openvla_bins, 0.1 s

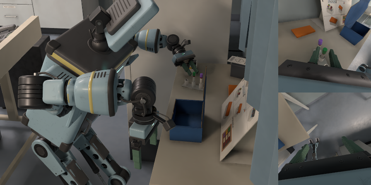R 20 179 1227, 4 86 51, -40 48 -78, 110. L 277 -105 2108, 46 78 -43, -86 28 -42, 31. Base. Camera 1085, -4 -86 -51

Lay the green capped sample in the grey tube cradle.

128 128 128 128 128 128 255 128 128 128 128 128 128 72 128 128 128
